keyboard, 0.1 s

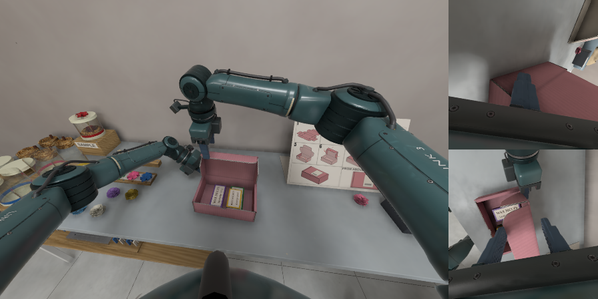R -50 292 387, 5 98 18, 17 -19 97, 58. L -58 477 434, 76 64 -15, 63 -77 -12, 0. Base. Camera 523, 0 61 79, 100 0 0

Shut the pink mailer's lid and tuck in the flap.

R> a1 f8 s6 i1 x1
